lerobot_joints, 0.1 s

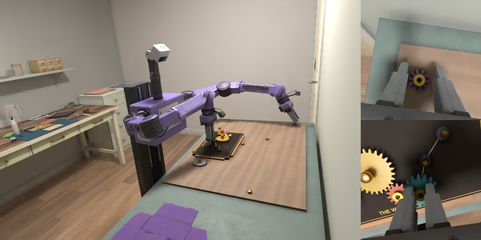R joints 102 31 96 106 -35 -122 -62, 431 -56 877, 0 1 -100, 1 -100 -1, 17. L joints 109 32 52 39 -45 -64 -155, 763 415 849, 52 5 -85, 10 -99 0, 38. Torso joints 557. Base. Camera 1012 -1064 1356, -58 76 -31, 81 57 -11
{"right_j1.pos": 101.9, "right_j2.pos": 31.3, "right_j3.pos": 95.9, "right_j4.pos": 106.5, "right_j5.pos": -35.0, "right_j6.pos": -121.5, "right_j7.pos": -62.0, "right_grip.pos": 18, "left_j1.pos": 108.6, "left_j2.pos": 32.1, "left_j3.pos": 51.6, "left_j4.pos": 39.0, "left_j5.pos": -45.0, "left_j6.pos": -63.5, "left_j7.pos": -155.4, "left_grip.pos": 40, "t1.pos": 556.6, "forward.pos": 0.0, "left.pos": 0.0, "turn_left.pos": 0.0}

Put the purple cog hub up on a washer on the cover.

{"right_j1.pos": 101.0, "right_j2.pos": 31.4, "right_j3.pos": 95.9, "right_j4.pos": 106.8, "right_j5.pos": -36.0, "right_j6.pos": -121.1, "right_j7.pos": -62.8, "right_grip.pos": 0, "left_j1.pos": 108.3, "left_j2.pos": 32.2, "left_j3.pos": 51.4, "left_j4.pos": 39.3, "left_j5.pos": -45.2, "left_j6.pos": -62.8, "left_j7.pos": -155.4, "left_grip.pos": 40, "t1.pos": 556.6, "forward.pos": 0.0, "left.pos": 0.0, "turn_left.pos": 0.0}
